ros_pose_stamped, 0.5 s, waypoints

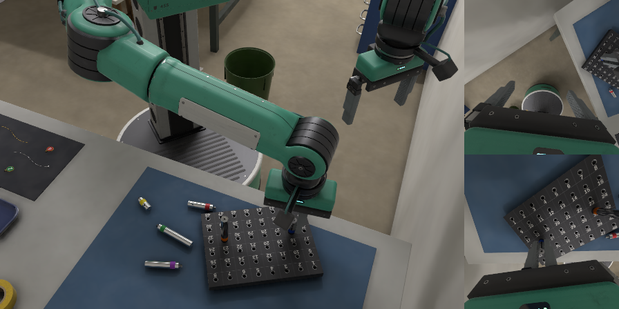R 765 -72 44, -1 0 -100, -64 -76 0, 12. L 680 137 179, 0 0 -100, 0 -100 0, 110. Camera 1106 -371 729, -59 30 -75, 44 90 1
right_pose: {position: {x: 0.7652, y: -0.0721, z: 0.0440}, orientation: {x: 0.939, y: -0.343, z: -0.003, w: 0.001}}
right_gripper: {position: 0.0116}
left_pose: {position: {x: 0.6795, y: 0.1375, z: 0.1794}, orientation: {x: -1.000, y: -0.001, z: 0.001, w: 0.000}}
left_gripper: {position: 0.1100}

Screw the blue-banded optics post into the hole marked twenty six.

right_pose: {position: {x: 0.7652, y: -0.0721, z: 0.0445}, orientation: {x: 0.584, y: -0.812, z: -0.003, w: 0.005}}
right_gripper: {position: 0.0000}
left_pose: {position: {x: 0.6795, y: 0.1372, z: 0.1791}, orientation: {x: -1.000, y: -0.001, z: 0.001, w: 0.001}}
